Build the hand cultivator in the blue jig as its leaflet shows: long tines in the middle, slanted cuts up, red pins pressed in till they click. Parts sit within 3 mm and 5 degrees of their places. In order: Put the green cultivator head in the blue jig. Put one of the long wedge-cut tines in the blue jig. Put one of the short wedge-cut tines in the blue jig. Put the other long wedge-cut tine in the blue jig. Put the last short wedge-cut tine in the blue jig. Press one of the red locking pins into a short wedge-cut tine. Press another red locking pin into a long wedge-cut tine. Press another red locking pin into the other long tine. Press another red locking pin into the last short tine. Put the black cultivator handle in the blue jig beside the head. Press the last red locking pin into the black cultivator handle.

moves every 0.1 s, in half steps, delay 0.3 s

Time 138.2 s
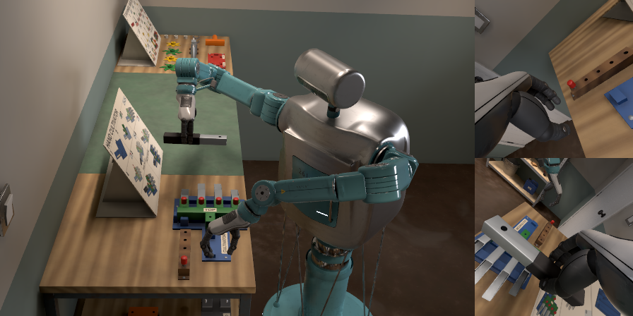C530 R473729667500600501496501400024t515527624i523565625m506565625e490713753 L502758563495600501598505520037t515479625i523427626m506428625e595689547

hold
hold
hold
hold
R506506479500488500500 L520498496500502500500
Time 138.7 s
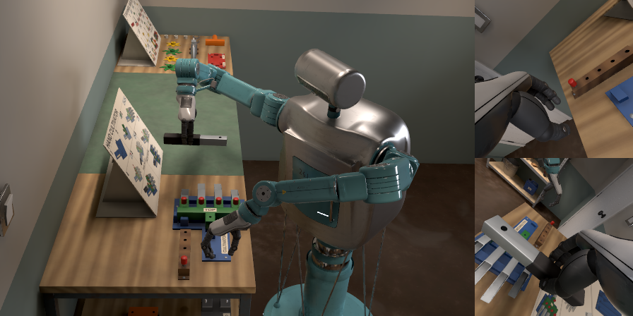C530 R472729668500600500496500400024t515527624i523565625m506565625e490713753 L502758563495600500598505520037t515479625i523427626m506428625e595689548

R514514455498474501500 L544496492500504500500
R522522427499458503500 L571494485499506498500
R528528408499446503500 L590490480499508498500
R532534394499440503500t501521493i499489497 L602488478499510498500e605494479
R533534390497438503500 L609490478501510497500e613500485
R533534390496436501500 L611490478501510496500e619524485
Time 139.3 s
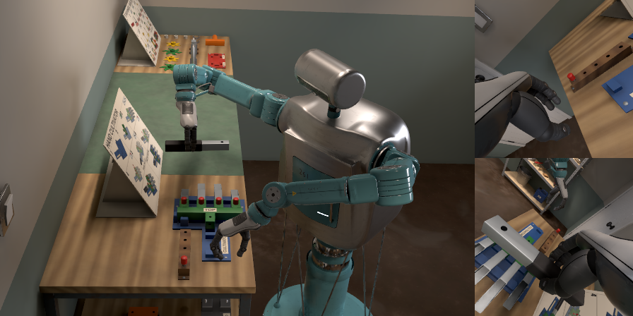C530 R475733657499600500519500402024t515526624i523565625m506565625e481711742 L513757561495600500599504517037t515479625i523427626m506428625e608688543

R533536390496436501500 L613488477501510496500e623544490
R534536389497436503500 L613488477501510496500e623542503
R534536389497436503500 L613488477501510496500
R533534390497436503500e503510351 L613488477499510496500
R533536390495436504500e520508346 L611490478501510497500
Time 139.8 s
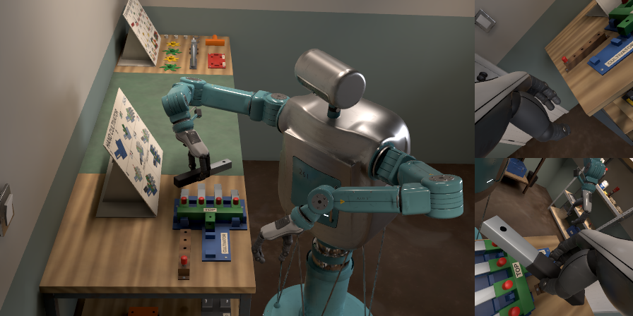C530 R484743628499600497570498428024t515527624i524565626m506565625e469713709 L541754555497600500600503508037t515479625i523427626m506428625e640694540

R533534390495436504500e539508339 L603490480501510497500
R533536392497436503500e560508340 L593490481501510496500
R530542401497442503500e577508352 L573492484501508496500
R525550418497450503500e587508369 L551494489
R517558450497466503500 L528496495499502498500
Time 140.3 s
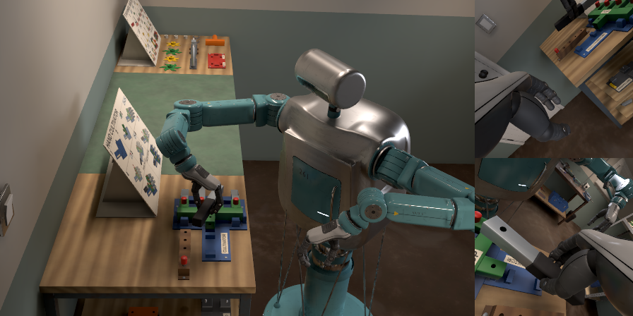C530 R492752598500600494598499480024t515527624i524565626m506565625e476716667 L569751549498600500600502499037t515479625i523427626m506428625e668711549

R506564481497484505500
R498560501499494503500
R498548507
R499526504
hold
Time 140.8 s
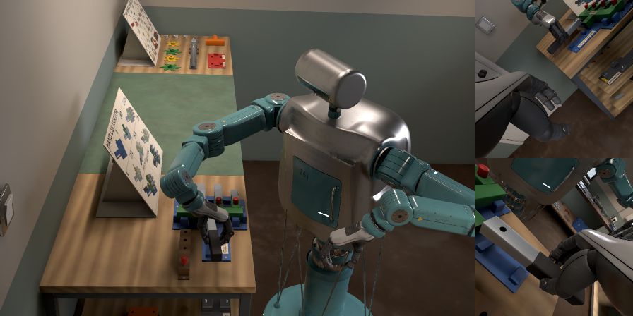C530 R497768584501600493599500512024t515527624i524565626m506565625e489721648 L579750547499600500600501496037t515479625i523427626m506428625e673716552

hold
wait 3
L501500502
hold
hold
hold
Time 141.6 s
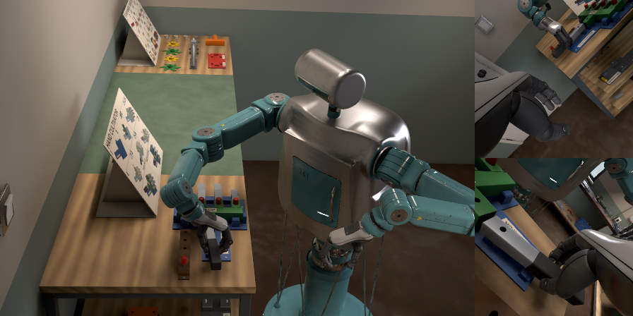C530 R497773584501600492599500513024t515527624i524565626m506565625e489723649 L579750547500600500600500496037t515479625i523427626m506428625e672716552

R501500504497502497500
R503502509496504493500
R502502512
R501500508499502498500
R502496506
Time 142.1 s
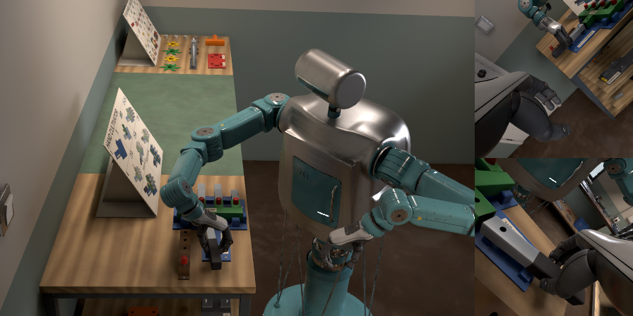C530 R497773585503600491599498511024t515527624i524565626m506565625e487724651 L579750547500600500600500496037t515479625i523427626m506428625e672716552

R504494505t503521494m499489496
R500498506502504499500
R492506507506506500500
R486514509511510501500
R484516510513514502500
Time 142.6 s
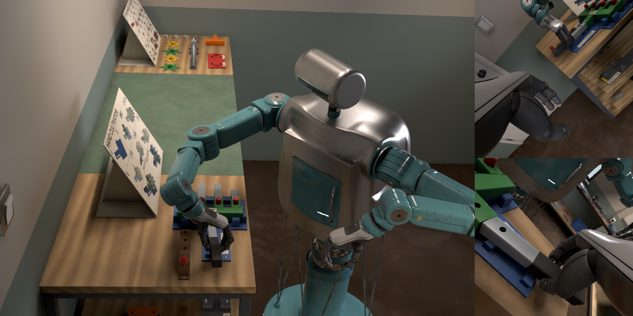C530 R497773587504600491600497509024t515526624i524565626m506565625e485725654 L579750547500600500600500496037t515479625i523427626m506428625e672716552

R488510508509510501500
R495502504504504501500
hold
L500500500
hold
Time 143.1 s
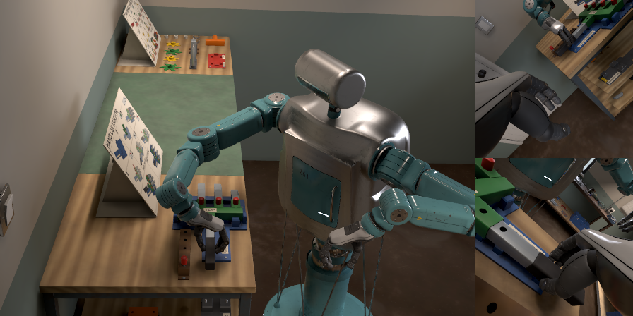C530 R494775589503600499600497501024t515526624i524564626m506565625e485726653 L579750547500600500600500496037t515479625i523427626m506428625e672716552

R499498509
R498498520e480496523
R498500526
R498498526
R500498525
R499498523
